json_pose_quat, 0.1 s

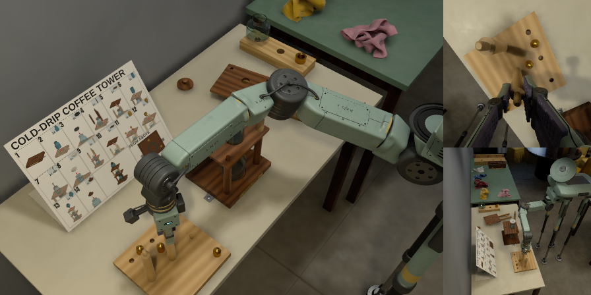R 604 492 153, 0 0 -100, 87 -50 0, 20. Base. Camera 165 818 1156, 40 -48 -78, -77 -64 0
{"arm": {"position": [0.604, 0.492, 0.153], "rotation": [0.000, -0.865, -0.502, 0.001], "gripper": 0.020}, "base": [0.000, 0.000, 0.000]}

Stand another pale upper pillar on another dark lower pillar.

{"arm": {"position": [0.604, 0.492, 0.158], "rotation": [0.001, -0.865, -0.502, 0.001], "gripper": 0.010}}
